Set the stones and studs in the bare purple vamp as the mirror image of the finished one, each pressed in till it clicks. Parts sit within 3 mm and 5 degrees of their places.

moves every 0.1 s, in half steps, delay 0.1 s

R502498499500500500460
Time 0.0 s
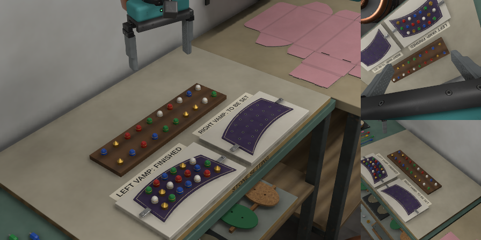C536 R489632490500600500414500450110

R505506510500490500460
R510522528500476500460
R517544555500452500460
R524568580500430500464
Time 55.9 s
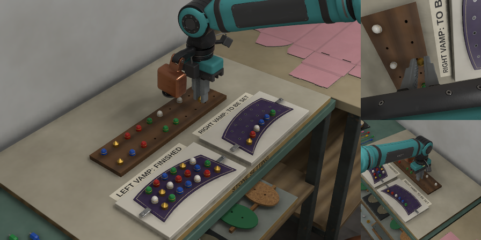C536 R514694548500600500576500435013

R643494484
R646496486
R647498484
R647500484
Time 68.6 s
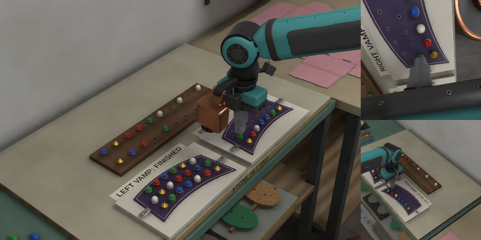C536 R533697514500600500576500435000

hold
R501506498
R501518498
R501528498
R502534499
R502528499
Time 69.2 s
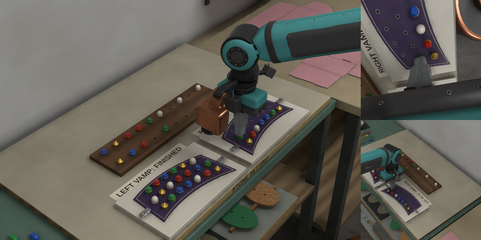C536 R533699514500600500576500435000

hold
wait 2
R502504499
R498484499498500499526
R480474496
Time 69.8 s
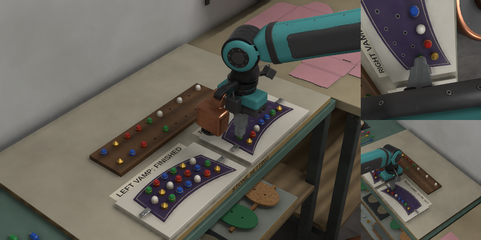C536 R533699514500600500576500435000

R457470491500500500500
R423474485
R393486480
R371492476
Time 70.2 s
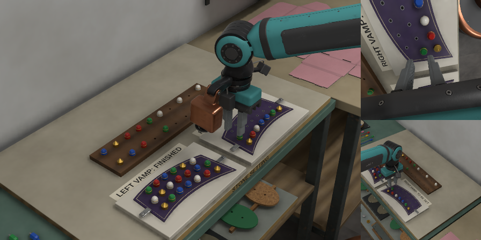C536 R526695513500600500576500435026

R361496475
R359498474
R359498474
R359498474
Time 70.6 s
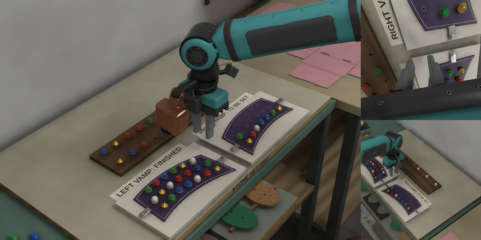C536 R505695509501600500576500435026

R359498474
R359502474
R361506475
R379512478
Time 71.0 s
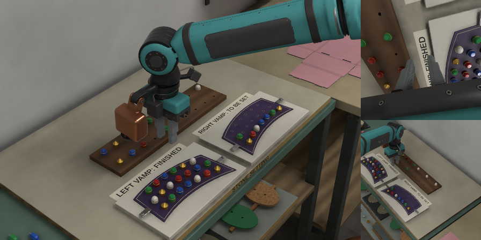C536 R486695506501600500576500435026

R403518481
R441516488
R469508493
hold
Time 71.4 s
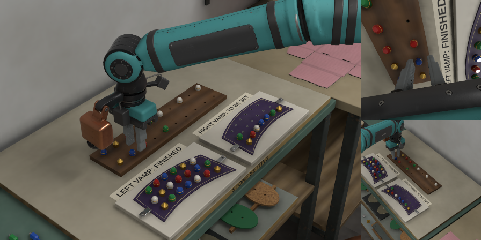C536 R469698503501600500576500435026

hold
hold
hold
R504512501
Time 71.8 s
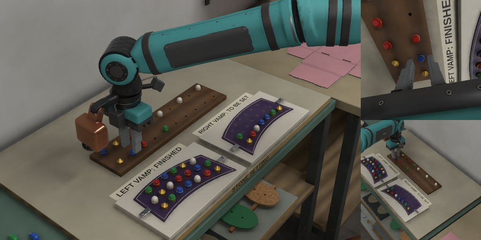C536 R468698502500600500576500435026

R504524501
R504528501
R502522501
hold
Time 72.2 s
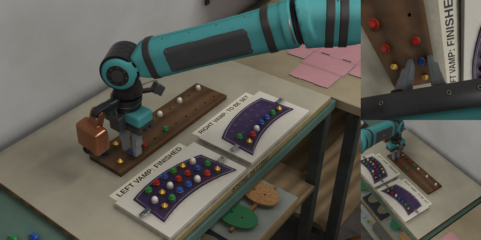C536 R468701503500600500576500435026

hold
hold
R502496499500500500474
hold
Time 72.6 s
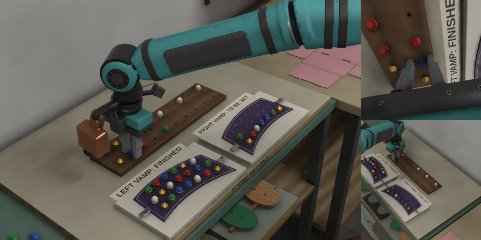C536 R468703503500600500576500435026

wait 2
R502494499
R502478499
R506460500
R524446505
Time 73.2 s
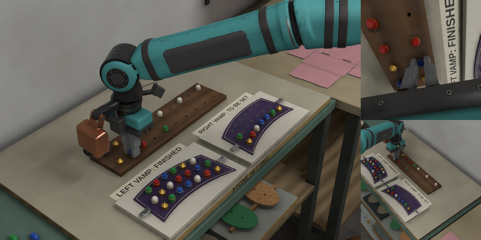C536 R468702502500600500576500435013

R548444512
R585458522
R616474531
R640488536
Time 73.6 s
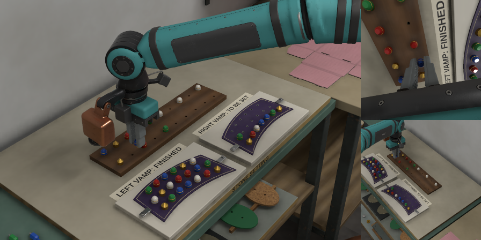C536 R475694504500600500576500435013

R647494538
R652496537
R652496537
R654498538
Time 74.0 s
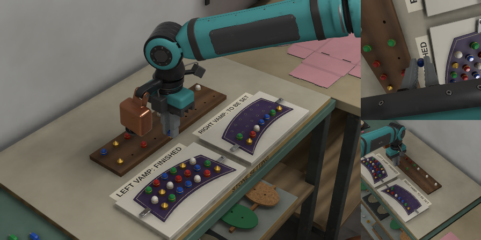C536 R497693510500600500576500435013

R654498538
R654500538
R648500536
R630506533
